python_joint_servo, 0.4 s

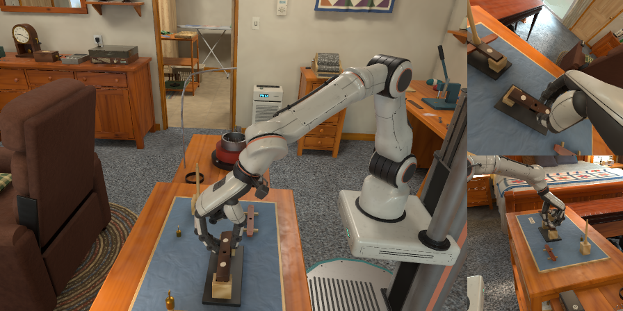R joints -40 20 89 -36 59 32, 576 386 934, -18 0 -98, 98 3 -18, 21, tips 21 45 176, 34 87 178, 9 88 178, -15 61 80, -31 60 72. Torso joints 404. Camera 497 995 1508, 9 -88 -47, -99 -11 2
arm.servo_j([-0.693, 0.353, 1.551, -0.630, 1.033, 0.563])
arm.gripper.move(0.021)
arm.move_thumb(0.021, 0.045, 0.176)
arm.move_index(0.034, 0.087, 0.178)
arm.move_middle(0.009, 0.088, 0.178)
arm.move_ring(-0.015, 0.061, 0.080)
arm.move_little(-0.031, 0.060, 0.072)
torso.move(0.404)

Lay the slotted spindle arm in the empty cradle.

arm.servo_j([-0.732, 0.286, 1.695, -0.770, 0.866, 0.803])
arm.gripper.move(0.006)
arm.move_thumb(0.026, 0.086, 0.159)
arm.move_index(0.030, 0.066, 0.170)
arm.move_middle(0.008, 0.067, 0.168)
arm.move_ring(-0.015, 0.061, 0.079)
arm.move_little(-0.030, 0.059, 0.073)
